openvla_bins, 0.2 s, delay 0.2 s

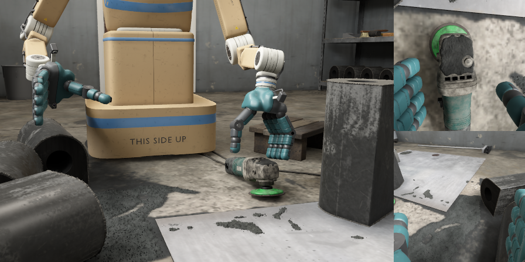R -341 -82 1107, 61 44 -66, -78 14 -62, 156, tips 0 -96 181, 43 93 184, 14 93 184, -14 93 184, -43 93 184. L 180 51 1199, -14 99 -6, -93 -15 -33, 115, tips 0 72 181, 43 -69 184, 14 -69 184, -14 -69 184, -43 -69 184. Camera 408, 1 -98 -20

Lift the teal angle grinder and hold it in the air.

128 128 128 128 128 128 255 128 128 128 128 128 128 128 128 128 128 128 128 128 128 128 126 149 132 128 128 128 153 128 124 128 128 132 128 128 132 128 128 132 128 128 132 128
